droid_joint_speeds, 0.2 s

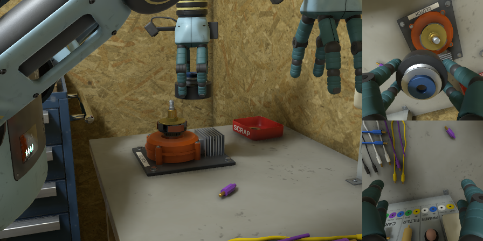R joints 132 0 -128 44 -36 99 124, 545 -62 217, 0 0 -100, 0 100 0, 112, tips 19 -66 131, 19 66 131, -19 66 131, -19 -66 131. L joints 135 51 -107 112 -58 97 138, 392 188 163, 1 -1 -100, 20 98 -1, 59, tips 19 36 130, 19 -39 131, -19 -38 131, -19 36 131. Torso joints 560. Base. Camera 279 -624 313, 10 96 -26, 99 -11 -2

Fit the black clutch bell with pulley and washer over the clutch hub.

[-0.01, 0.00, 0.00, -0.01, 0.00, 0.00, -0.01, 0.00, 0.000, 0.000, 0.000, 0.000, 0.000, 0.000, 0.000, 0.000, 0.000, 0.000, 0.000, 0.000, 0.11, 0.47, 0.02, 0.42, 0.00, 0.14, 0.04, 0.61, 0.000, 0.000, 0.000, 0.000, -0.005, 0.000, 0.000, 0.000, 0.000, 0.000, 0.000, 0.000, 0.000, 0.000, 0.000, 0.00]
